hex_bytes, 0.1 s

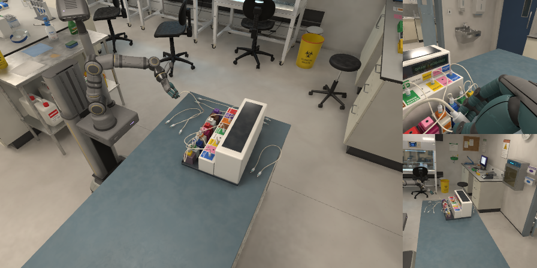R -141 837 1102, 67 74 -4, -6 0 -100, 8, tips 13 27 105, 20 48 106, 6 48 105. Base. Camera 1977, -1 72 69, 100 1 0

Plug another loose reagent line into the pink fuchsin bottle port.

8AA7FA7667FD8627F7FFF800800800800800800800800800800800800
